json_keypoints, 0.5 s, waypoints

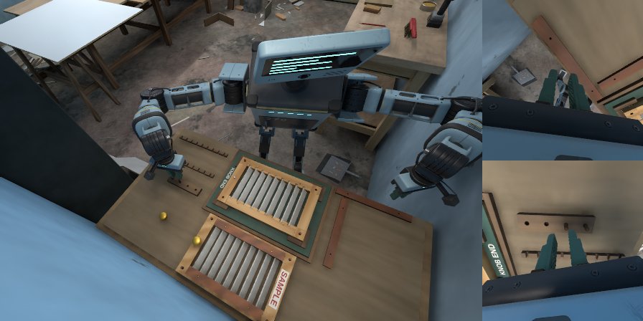R 467 -416 953, 0 0 -100, -5 -100 0, 20. L 453 379 980, 0 0 -100, 35 -94 0, 20. Base. Camera 832 -50 1675, -54 -14 -83, -17 98 -6
{"right": {"points": [467.0, -416.0, 1072.8, 467.9, -395.8, 952.9, 466.0, -435.7, 952.8]}, "left": {"points": [452.8, 378.6, 1100.4, 460.0, 359.9, 980.4, 446.0, 397.4, 980.4]}, "base": [0.0, 0.0, 0.000]}

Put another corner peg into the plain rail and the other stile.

{"right": {"points": [464.9, -422.4, 1030.2, 465.9, -402.7, 910.2, 464.1, -442.6, 910.2]}, "left": {"points": [452.8, 378.8, 1100.2, 459.9, 360.1, 980.2, 446.0, 397.6, 980.2]}, "base": [0.0, 0.1, 0.000]}
